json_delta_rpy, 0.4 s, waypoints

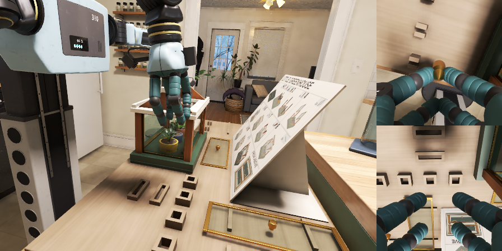R 486 -225 192, 17 1 -99, 1 100 1, 25, tips 19 -20 131, 19 21 131, -19 21 131, -19 -21 131. L 353 200 102, 0 0 -100, 26 -96 0, 5, tips 19 10 130, 19 -11 130, -19 -5 130, -19 5 130. Base. Camera 592 -596 295, -19 93 -30, 97 22 7

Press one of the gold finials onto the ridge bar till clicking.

{"right": {"position": {"x": 0.0, "y": 0.0, "z": 0.5}, "rotation": {"roll": 0.0, "pitch": 0.0, "yaw": 0.1}, "thumb": {"thumb_x": 0.0, "thumb_y": 0.1, "thumb_z": 0.0}, "index": {"index_x": 0.0, "index_y": 0.1, "index_z": -0.1}, "middle": {"middle_x": 0.0, "middle_y": -0.9, "middle_z": -0.5}, "ring": {"ring_x": 0.0, "ring_y": -0.4, "ring_z": 0.2}}, "left": {"position": {"x": 15.1, "y": -23.0, "z": 117.3}, "rotation": {"roll": 1.2, "pitch": 0.0, "yaw": 36.4}, "grip": 0.00, "thumb": {"thumb_x": 0.0, "thumb_y": -19.7, "thumb_z": -10.7}, "index": {"index_x": 0.0, "index_y": 31.5, "index_z": -20.5}, "middle": {"middle_x": 0.0, "middle_y": 29.1, "middle_z": -20.5}, "ring": {"ring_x": 0.0, "ring_y": -29.1, "ring_z": -20.5}}, "base": {"forward": 0.1, "left": 0.1, "turn_left": 0.0}}
